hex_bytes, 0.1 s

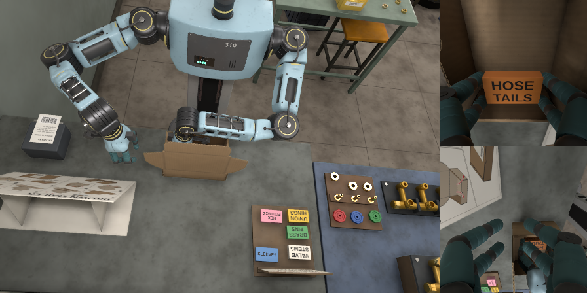R -185 878 408, 18 98 1, 4 -2 100, 26, tips 18 -21 131, 19 21 131, -19 21 131, -19 -21 131. L -34 996 475, -12 99 0, -3 0 -100, 69, tips 19 42 131, 19 -44 131, -19 -44 131, -19 42 131. Base. Camera 1062, 10 89 45, 99 -12 0

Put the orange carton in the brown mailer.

800800800800800800C4080080080080080080080080080080080080080F7FD87780080080082E800800800800800800800800800800800800800800800
